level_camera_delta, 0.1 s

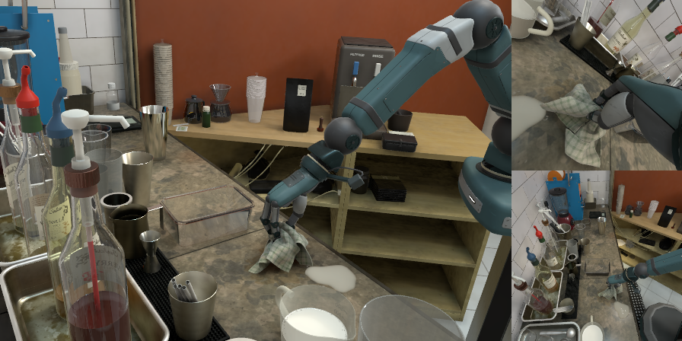R 78 495 794, -7 100 -2, -93 -7 -36, 0, tips 18 40 123, 21 56 126, 4 53 125. Camera 1445, 2 41 91, 100 -5 0

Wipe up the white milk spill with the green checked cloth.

R506450497500500500500t503536479i497470484m501488493
